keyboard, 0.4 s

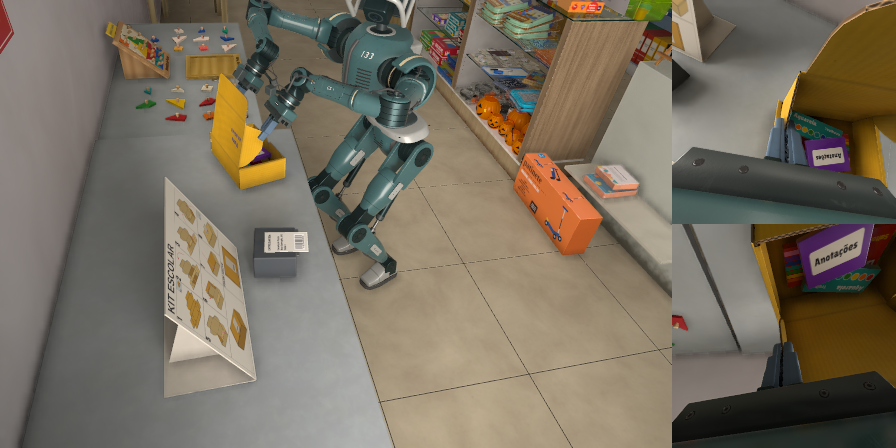R -295 793 1511, -54 76 -35, 55 1 -83, 2. L -174 794 1315, -58 75 -32, -47 1 88, 2. Base. Camera 972, 4 65 76, 100 -7 0

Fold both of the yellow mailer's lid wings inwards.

R> d8 f2 s7 k3 e10 j1 x2 L> a2 f2 w11 i1 q10 j3 x2
